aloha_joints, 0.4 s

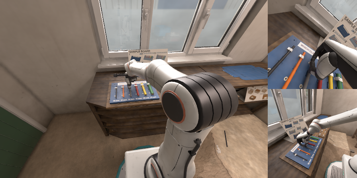R joints -12 5 109 -23 36 12, 643 116 51, 0 0 -100, 100 0 0, 0, tips 24 57 154, 27 73 156, 9 64 89, -14 61 80, -31 59 72. Torso joints 284. Base. Head -7 42. Camera 24 146 578, 74 -9 -67, -12 -99 0
[-0.205, 0.084, 1.903, -0.398, 0.620, 0.210, 0.00, 0.024, 0.057, 0.154, 0.027, 0.073, 0.156, 0.009, 0.064, 0.089, -0.014, 0.061, 0.080, -0.031, 0.059, 0.072, 0.284, 0.000, 0.000, 0.000, -0.122, 0.733]

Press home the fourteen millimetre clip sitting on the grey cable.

[-0.210, 0.100, 1.929, -0.419, 0.577, 0.257, 0.00, 0.025, 0.061, 0.152, 0.028, 0.069, 0.154, 0.009, 0.063, 0.092, -0.014, 0.060, 0.082, -0.031, 0.058, 0.074, 0.284, 0.000, 0.000, 0.000, -0.122, 0.732]
